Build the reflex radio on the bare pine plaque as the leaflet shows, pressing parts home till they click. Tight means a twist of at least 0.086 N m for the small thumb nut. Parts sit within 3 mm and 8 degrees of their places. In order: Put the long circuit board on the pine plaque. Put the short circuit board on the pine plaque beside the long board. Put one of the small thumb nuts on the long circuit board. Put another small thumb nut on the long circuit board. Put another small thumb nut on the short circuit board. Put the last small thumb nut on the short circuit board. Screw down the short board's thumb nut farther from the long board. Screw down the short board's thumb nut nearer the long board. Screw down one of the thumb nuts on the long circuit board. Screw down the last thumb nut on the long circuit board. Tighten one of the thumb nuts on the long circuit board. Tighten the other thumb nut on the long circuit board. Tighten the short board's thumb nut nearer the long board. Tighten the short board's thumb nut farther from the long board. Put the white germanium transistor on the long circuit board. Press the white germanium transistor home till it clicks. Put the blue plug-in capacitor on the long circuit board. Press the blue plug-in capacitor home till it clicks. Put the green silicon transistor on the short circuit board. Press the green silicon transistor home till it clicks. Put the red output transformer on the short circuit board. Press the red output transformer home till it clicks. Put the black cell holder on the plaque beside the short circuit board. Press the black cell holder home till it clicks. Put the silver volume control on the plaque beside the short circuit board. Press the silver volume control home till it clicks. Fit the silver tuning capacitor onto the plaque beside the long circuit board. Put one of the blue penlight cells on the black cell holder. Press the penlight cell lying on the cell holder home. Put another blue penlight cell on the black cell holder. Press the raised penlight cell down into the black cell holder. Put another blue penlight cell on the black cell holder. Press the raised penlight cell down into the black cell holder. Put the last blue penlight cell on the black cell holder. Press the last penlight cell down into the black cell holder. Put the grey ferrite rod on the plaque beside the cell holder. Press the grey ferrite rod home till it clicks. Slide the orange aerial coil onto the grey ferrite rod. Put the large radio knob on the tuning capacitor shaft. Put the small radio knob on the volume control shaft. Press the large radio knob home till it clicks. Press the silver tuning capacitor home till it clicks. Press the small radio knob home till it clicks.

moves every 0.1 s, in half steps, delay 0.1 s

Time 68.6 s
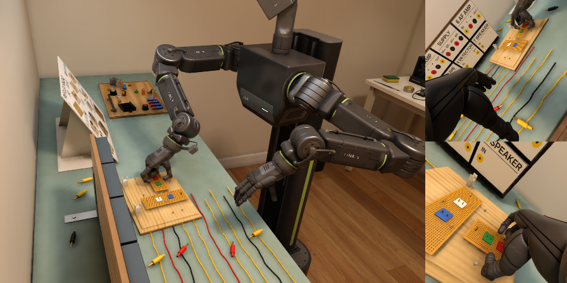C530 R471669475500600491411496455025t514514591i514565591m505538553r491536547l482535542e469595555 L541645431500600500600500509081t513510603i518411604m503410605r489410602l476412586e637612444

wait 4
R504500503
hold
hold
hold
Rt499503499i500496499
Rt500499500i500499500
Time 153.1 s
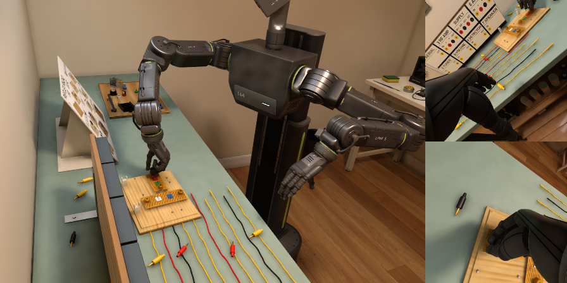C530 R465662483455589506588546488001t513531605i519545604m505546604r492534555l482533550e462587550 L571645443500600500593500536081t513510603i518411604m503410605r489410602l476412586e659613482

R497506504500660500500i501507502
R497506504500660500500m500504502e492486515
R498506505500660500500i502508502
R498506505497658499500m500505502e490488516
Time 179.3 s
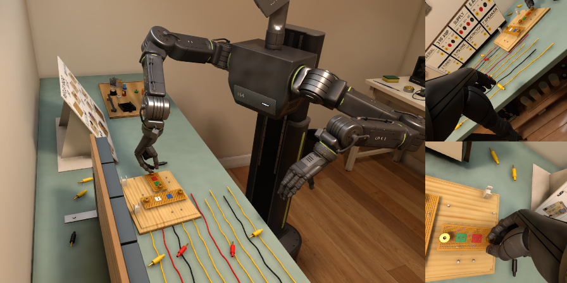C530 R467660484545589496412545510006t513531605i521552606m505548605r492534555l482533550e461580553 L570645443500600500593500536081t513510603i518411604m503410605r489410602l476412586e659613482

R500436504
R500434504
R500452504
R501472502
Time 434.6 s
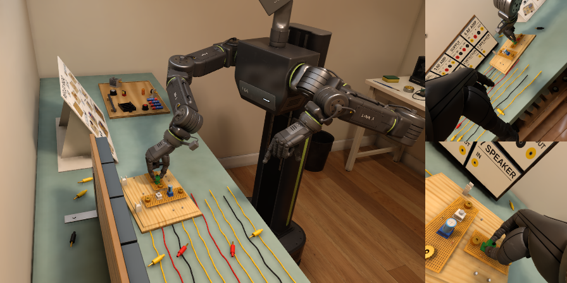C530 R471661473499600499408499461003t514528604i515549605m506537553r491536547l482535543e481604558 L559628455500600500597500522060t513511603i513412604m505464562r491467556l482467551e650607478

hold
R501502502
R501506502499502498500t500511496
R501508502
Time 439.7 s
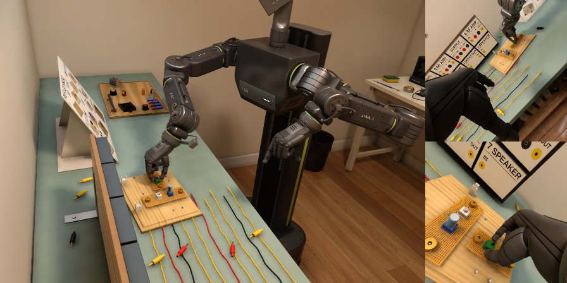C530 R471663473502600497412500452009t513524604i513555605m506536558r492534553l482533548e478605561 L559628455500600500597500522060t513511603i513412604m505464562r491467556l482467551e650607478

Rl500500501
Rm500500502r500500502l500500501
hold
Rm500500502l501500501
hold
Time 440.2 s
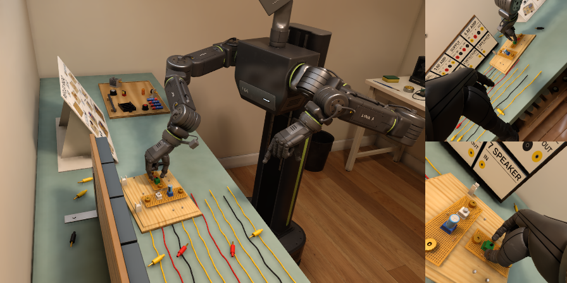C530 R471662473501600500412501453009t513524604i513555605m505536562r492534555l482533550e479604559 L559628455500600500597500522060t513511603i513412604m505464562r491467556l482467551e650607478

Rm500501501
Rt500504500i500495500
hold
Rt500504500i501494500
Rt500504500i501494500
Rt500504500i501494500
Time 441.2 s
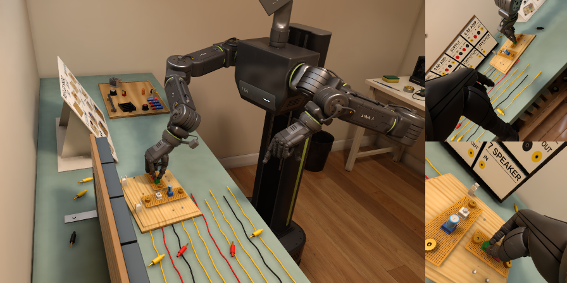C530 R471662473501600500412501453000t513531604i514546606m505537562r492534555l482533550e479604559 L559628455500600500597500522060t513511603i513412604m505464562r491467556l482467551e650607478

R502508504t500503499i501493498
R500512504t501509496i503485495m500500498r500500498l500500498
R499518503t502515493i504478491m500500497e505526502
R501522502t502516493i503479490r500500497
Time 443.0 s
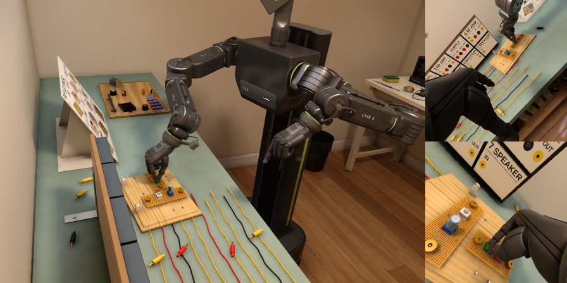C530 R471662473500600500412500453000t511533604i514544606m505538553r492534548l482534543e480607559 L559629455500600500597500522060t513511603i513412604m505464562r491467556l482467551e650607478

R501496506
hold
hold
R500496504
Rt503517493i504481491r500501500
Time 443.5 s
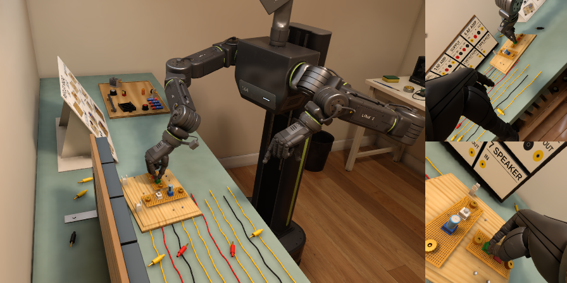C530 R471662473501600500412501453000t511533604i514544606m505538553r491535547l482535543e479607560 L559628455500600500597500522060t513511603i513412604m505464562r491467556l482467551e651607478

hold
hold
hold
R500494504
hold
hold
R501494502
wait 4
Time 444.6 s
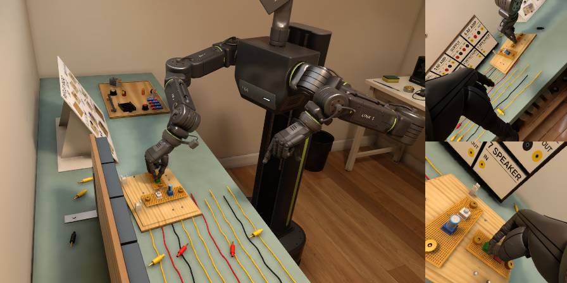C530 R471662473501600500412501453000t511533604i514544606m505538553r491536547l482535542e479606560 L559628455500600500597500522060t513511603i513412604m505464562r491467556l482467551e651607478

hold
hold
hold
hold
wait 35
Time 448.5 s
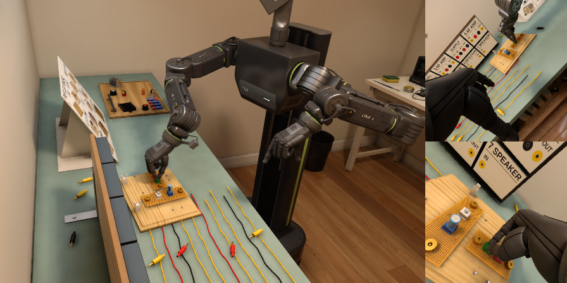C530 R471662473501600500412501453000t511533604i514544606m505538553r491536547l482535543e479606560 L559628455500600500597500522060t513511603i513412604m505464562r491467556l482467551e651607478

Rt501509497i502490496
Rt499500500i500499500
Rt500499500i500501500
R500498504t501497500i499506501
Rt501496500i499505500
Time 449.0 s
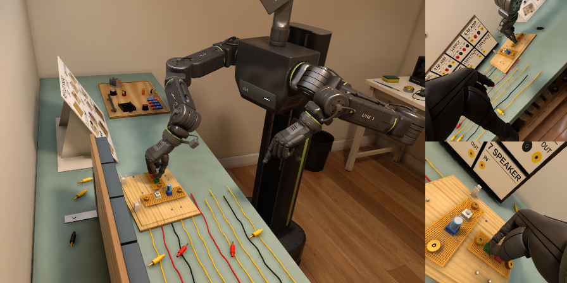C530 R471661473501600500412501453000t511532604i514542605m505538553r491536547l482535543e479606560 L559628455500600500597500522060t513511603i513412604m505464562r491467556l482467551e651607478

Rt500496500i499506500
Rt500491500i498516499m500499503r500500501l500499503
Rt501491501i498520498m500500505r500498505
Rt502494501i499518497m500500505l500498505
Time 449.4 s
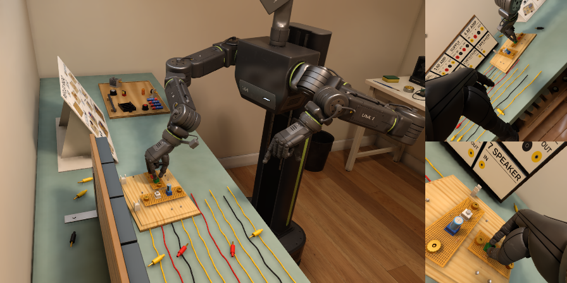C530 R471662473501600500412501453008t511525604i513553605m505537556r491535549l482534544e479606560 L559628455500600500597500522060t513511603i513412604m505464562r491467556l482467551e651607478

Ri499506500r500499503l500499502
Rt501499500i500499501m500500502r500500502l500500501
Ri500496502m500499504r500500502l501500501
Rr500499502
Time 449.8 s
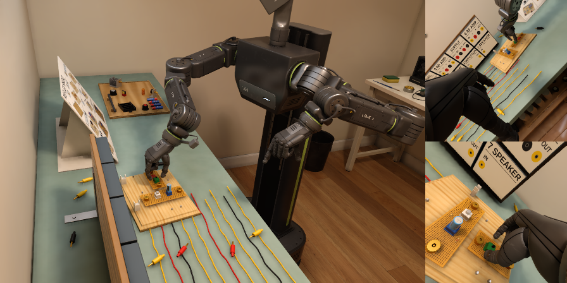C530 R471662473501600500412501453014t513522605i512560605m505537559r492534552l481533547e479606560 L559628455500600500597500522060t513511603i513412604m505464562r491467556l482467551e651607478

Ri500498500r500500502
R500488504r500500502l500500501
R498470510l500500501e491478509
R489460537498498501500l500500501e467456528
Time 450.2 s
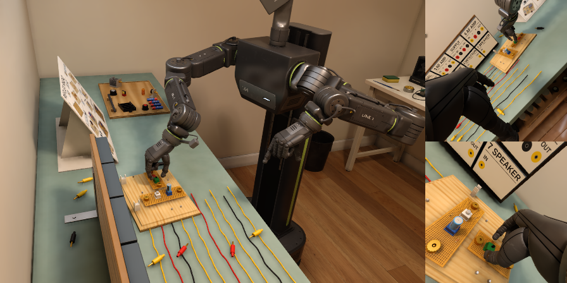C530 R471661473501600500412501453012t513522604i513557605m505536562r492534555l482533548e479606560 L559628455500600500597500522060t513511603i513412604m505464562r491467556l482467551e651607478

R474466578498494501500l500500501e438436564 Le496498497
R459480620500490500500l500500501e414446607
R446490653502488499500
R442498671502488499500
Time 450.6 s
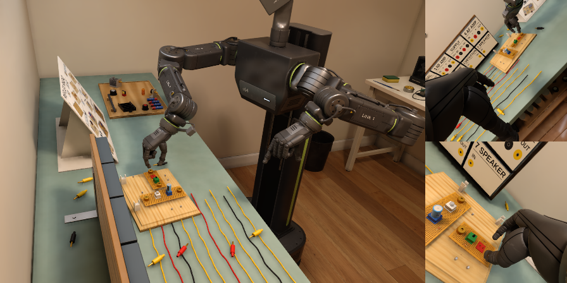C530 R467656485500600499414499450012t513522604i513557605m505537562r492534555l482533549e471598568 L559628455500600500597500522060t513511603i513412604m505464562r491467556l482467551e651607478

R441498678502488499500
R442498680502488499500e442488678
R442498680502488499500e459488685 Le499502498
R442498680502488499500e478488691
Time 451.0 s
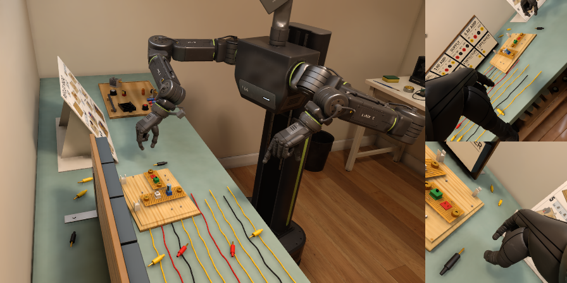C530 R456656515500600499418499443012t513522604i513557605m505537562r492534555l482533550e456595601 L559628455500600500597500522060t513511603i513412604m505464562r491467556l482467551e651606478

R442500680502488499500e497494693
R441498678502486499500e516498695
R439498679502486499500e535502690
R439498679502486499500e554506687
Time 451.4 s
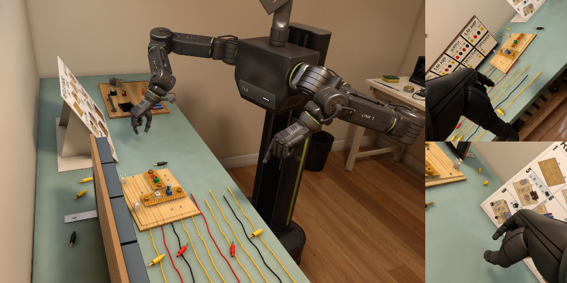C530 R446655543500600499422500438012t513522604i513557605m505537562r492534555l482533550e457594632 L559628455500600500597500522060t513511603i513412604m505464562r491467556l482467551e651606478

R442500680502488499500e571510677
R442500678502488499500
R442498676500488500500
R442498676500488500500
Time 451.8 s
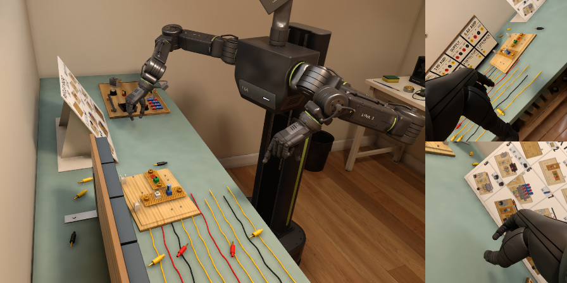C530 R437656567500600500426500433012t513522604i513557605m505537562r492534555l482533550e465596653 L559628455500600500597500522060t513511603i513412604m505464562r491467556l482467551e651607478

R440498677500488500500
R440498677500488500500
R440498677501486502500
R442498676501486502500e579520557
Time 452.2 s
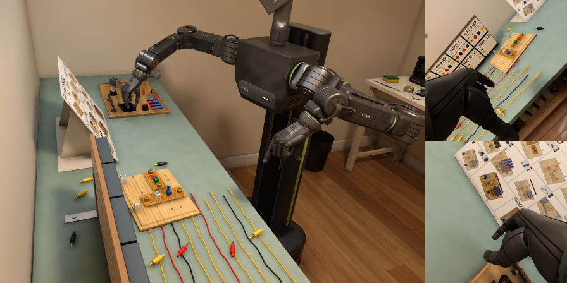C530 R428656595501600499430500428012t513522604i513557605m505537562r492534555l482533550e481599673 L559628455500600500597500522060t513511603i513412604m505464562r491467556l482467551e651607478

R442498676501486502500e563520542
R442498676501486502500e548516530
R442498676501486502500e531512518
R443498673501488502500e512508507
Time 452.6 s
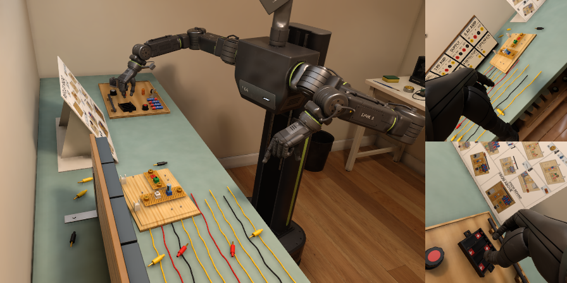C530 R418655622501600500436500423012t513522604i513557605m505537562r492534555l482533550e492602681 L559628455500600500597500522060t513511603i513412604m505464562r491467556l482467551e651607478

R443500670501488502500e496508497
R452508651503488501500
R463524619503490501500
R474528579
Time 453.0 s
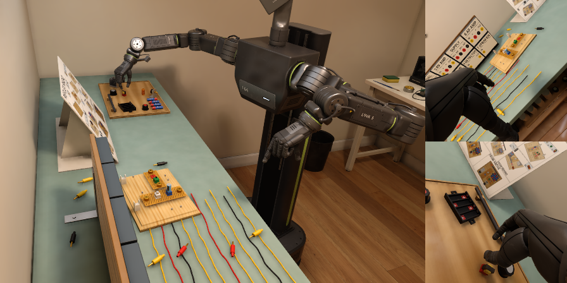C530 R408657650500600499441500419012t513522604i513557605m505537562r492534555l482533550e492603681 L559628455500600500597500522060t513511603i513412604m505464562r491467556l482467551e651607478

R485520543
R494510519
hold
hold
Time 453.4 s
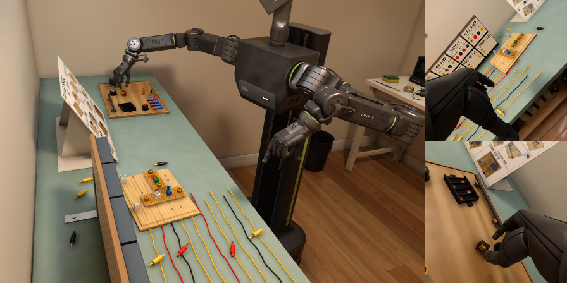C530 R406660656500600500442500418012t513522604i513557605m505537562r492534555l482533550e490603679 L559628455500600500597500522060t513511603i513412604m505464562r491467556l482467551e651607478

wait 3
R504498498
R505500496
hold
hold
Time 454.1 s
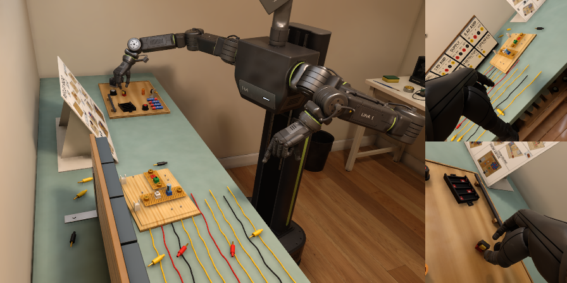C530 R406660655500600501442500418012t513522604i513557605m505537562r492534555l482533550e490603679 L559628455500600500597500522060t513511603i513412604m505464562r491467556l482467551e651607478

hold
hold
R503510496497502499500
R504522494
R504530494
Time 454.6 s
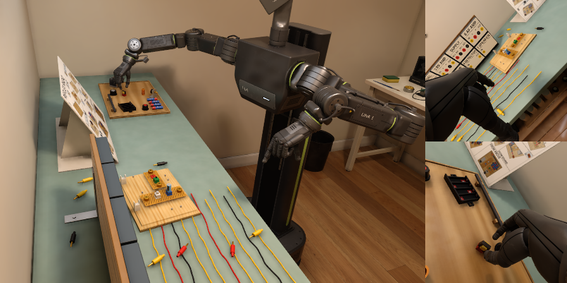C530 R406660655500600500442500419012t513522604i513557605m505537562r492534555l482533550e490603679 L559628455500600500597500522060t513511603i513412604m505464562r491467556l482467551e651607478

R503534496500502500500
R502534499
R502532499
R502522499
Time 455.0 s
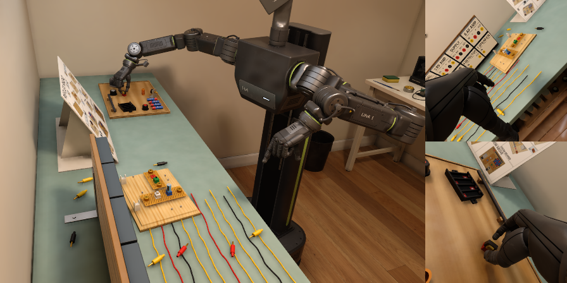C530 R407666654501600500441500419012t513522604i513557605m505537562r492534555l482533550e489603678 L559628455500600500597500522060t513511603i513412604m505464562r491467556l482467551e651607478

R502512499
hold
hold
hold
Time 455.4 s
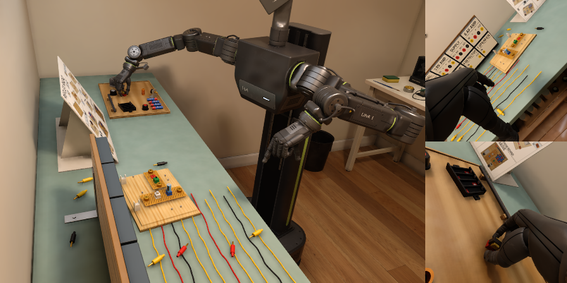C530 R407669654500600500441500419012t513522604i512557605m505537562r492534555l482533550e488603678 L559628455500600500597500522060t513511603i513412604m505464562r491467556l482467551e651607478

hold
Rt500502500i500498500
Rt500505500i500496500
hold
Rt500504500i501495500
Rt500504500i501495500
Rt500504500i501495500
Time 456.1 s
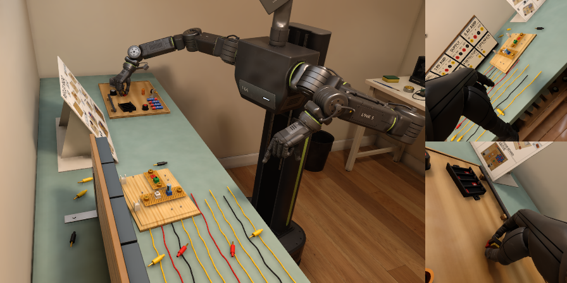C530 R407668654500600500441500419006t513526604i513554605m505537562r492534555l482533550e488603678 L559628455500600500597500522060t513511603i513412604m505464562r491467556l482467551e651607478

Rt500504500i500495500
Rt500502499i500496499
Rt500508497i501490497m500500499r500500499l501500499
Rt501514495i502485494m500500497r500500497l501500498
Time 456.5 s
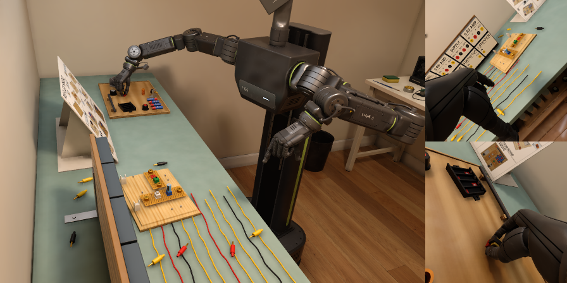C530 R407668654500600500441500419003t513528605i513552606m505537562r492534555l482533550e488603678 L559628455500600500597500522060t513511603i513412604m505464562r491467556l482467551e651607478

Rt502516494i503485494
R501496502t502516494i503484494m500500497l501500498
R501488502t502517494m500500497r500500498l500500498
R503466501t502516494r500500498
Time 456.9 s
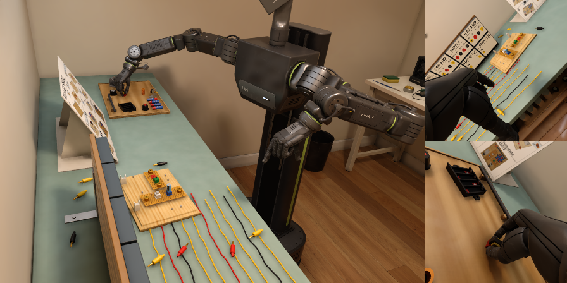C530 R407668654501600500441500419002t513529604i514550605m505537559r492534553l483533548e488603678 L559628455500600500597500522060t513511603i513412604m505464562r491467556l482467551e651607478

R502448499m500500497r500500498l500500498
R502452499
R503468501m500500498r500500498l500501498
Rm500500498r500500498
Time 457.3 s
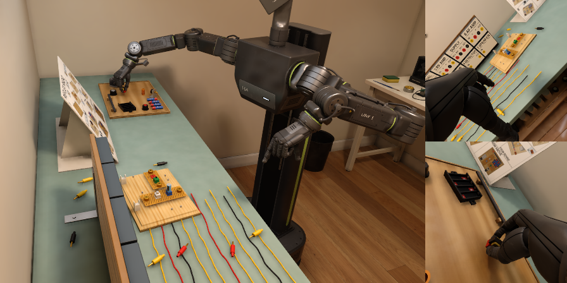C530 R407662654500600500441500419001t513530604i514551605m505537556r492533551l482533545e490603679 L559628455500600500597500522060t513511603i513412604m505464562r491467556l482467551e651607478

hold
hold
Rm500501498r500501499l500501499
hold
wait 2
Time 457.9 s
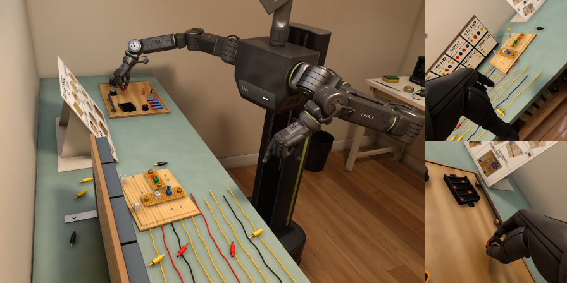C530 R407661654501600500441500419002t513530604i514551605m505538553r492534548l482535543e490603679 L559628455500600500597500522060t513511603i513412604m505464562r491467556l482467551e651607478

Rt503515495r500501499
hold
hold
hold
hold
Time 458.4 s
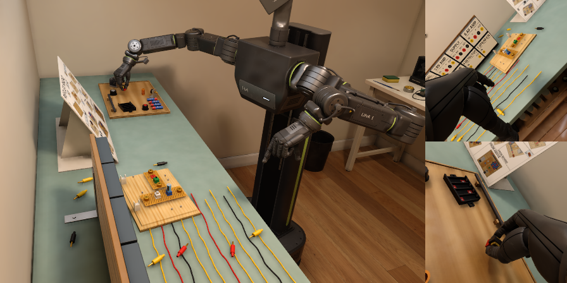C530 R407661654501600500441500419002t513529604i514551605m505538552r492535547l482535543e490603679 L559628455500600500597500522060t513511603i513412604m505464562r491467556l482467551e651607478

hold
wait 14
R511486468498502501500
R525478432498506501500
R539478389500508500500e528502515
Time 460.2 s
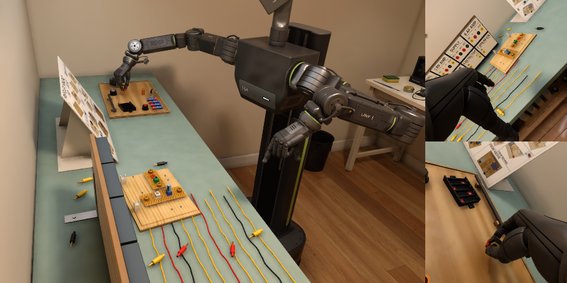C530 R408660650500600499440500420002t514529604i514551605m505538552r492535547l482535543e491603680 L559628455500600500597500522060t513511603i513412604m505464562r491467556l482467551e651607478

R552484361500512500500e521504512
R557490340499512503500
R560494332499514503500
R563496329499514503500
